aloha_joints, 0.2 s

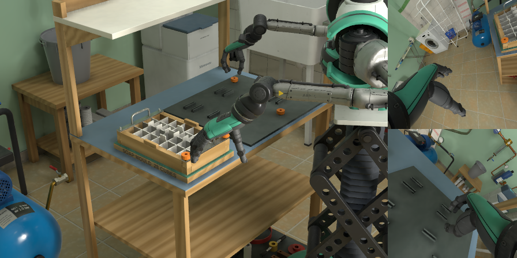R joints -6 53 7 106 35 -65 33, 454 -451 925, -1 0 -100, 94 -35 -1, 35, tips 15 22 124, 24 72 125, 6 72 125, -10 40 66, -21 39 59. L joints 88 119 -89 129 82 -50 13, 336 449 1069, 0 0 -100, -100 0 0, 96, tips 15 12 123, 21 -106 124, 4 -106 125, -13 -107 122, -28 -104 102. Torso joints 350. Base. Camera 88 1728 1833, 21 -86 -47, -97 -22 -3
[1.542, 2.083, -1.557, 2.251, 1.439, -0.881, 0.219, 1.00, 0.015, 0.012, 0.123, 0.021, -0.106, 0.124, 0.004, -0.106, 0.125, -0.013, -0.107, 0.122, -0.028, -0.104, 0.102, -0.106, 0.930, 0.117, 1.852, 0.616, -1.137, 0.571, 0.37, 0.015, 0.022, 0.124, 0.024, 0.072, 0.125, 0.006, 0.072, 0.125, -0.010, 0.040, 0.066, -0.021, 0.039, 0.059, 0.350, 0.000, 0.000, 0.000]

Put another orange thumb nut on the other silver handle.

[1.542, 2.082, -1.557, 2.251, 1.438, -0.881, 0.219, 1.00, 0.015, 0.012, 0.123, 0.021, -0.106, 0.124, 0.004, -0.106, 0.125, -0.013, -0.107, 0.122, -0.028, -0.104, 0.102, -0.095, 0.962, 0.150, 1.684, 0.725, -1.025, 0.412, 0.37, 0.015, 0.022, 0.124, 0.024, 0.072, 0.125, 0.006, 0.072, 0.125, -0.010, 0.040, 0.066, -0.021, 0.039, 0.059, 0.350, 0.000, 0.000, 0.000]
